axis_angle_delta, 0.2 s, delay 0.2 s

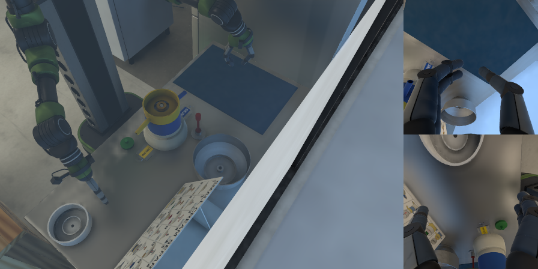R 482 -464 912, 1 1 -100, -98 22 0, 126, tips 0 -87 138, 12 86 140, -12 86 139. L 608 221 984, 1 0 -100, 86 51 1, 28, tips 0 23 145, 12 -22 146, -12 -22 146. Base. Camera 1004 -580 1844, -31 44 -85, 81 58 1

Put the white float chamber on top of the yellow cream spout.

right position: -0.3 -10.2 -4.3; rotation: -0.04 0.00 -1.00 13.2; thumb: 0.0 -0.1 0.0; index: 0.0 0.0 0.0; middle: 0.0 0.0 0.0
left position: 0.0 0.0 0.0; gripper: 2.8; thumb: 0.0 0.0 0.0; index: 0.0 0.0 0.0; middle: 0.0 0.0 0.0
base: 0.0 0.0 0.0
